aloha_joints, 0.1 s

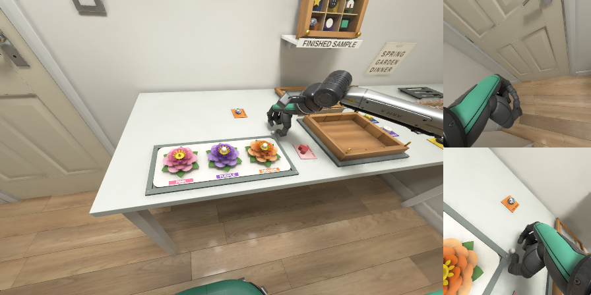R joints 108 74 -92 111 -111 59 -144, 579 -295 837, 0 -1 -100, 99 12 0, 14, tips 17 26 106, 17 67 108, 6 43 74, -10 40 66, -22 39 60. L joints 106 106 -68 83 84 -75 6, 400 699 972, 1 -1 -100, -86 -51 0, 0, tips 17 -42 106, 19 -54 108, 7 -43 69, -10 -41 61, -21 -40 55. Torso joints 130. Base. Head -11 30. Camera 211 -17 1163, 68 -16 -72, -18 -98 5
[1.857, 1.854, -1.179, 1.441, 1.463, -1.311, 0.111, 0.00, 0.017, -0.042, 0.106, 0.019, -0.054, 0.108, 0.007, -0.043, 0.069, -0.010, -0.041, 0.061, -0.021, -0.040, 0.055, 1.893, 1.297, -1.613, 1.941, -1.930, 1.021, -2.518, 0.15, 0.017, 0.026, 0.106, 0.017, 0.067, 0.108, 0.006, 0.043, 0.074, -0.010, 0.040, 0.066, -0.022, 0.039, 0.060, 0.130, 0.000, 0.000, 0.000, -0.191, 0.523]

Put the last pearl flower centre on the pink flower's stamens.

[1.857, 1.855, -1.178, 1.441, 1.463, -1.311, 0.111, 0.00, 0.018, -0.045, 0.105, 0.019, -0.053, 0.107, 0.006, -0.043, 0.069, -0.010, -0.041, 0.061, -0.021, -0.040, 0.056, 1.872, 1.296, -1.621, 1.941, -1.953, 0.999, -2.505, 0.13, 0.017, 0.028, 0.106, 0.017, 0.066, 0.107, 0.006, 0.044, 0.073, -0.010, 0.040, 0.065, -0.022, 0.039, 0.059, 0.130, 0.000, 0.000, 0.000, -0.191, 0.523]
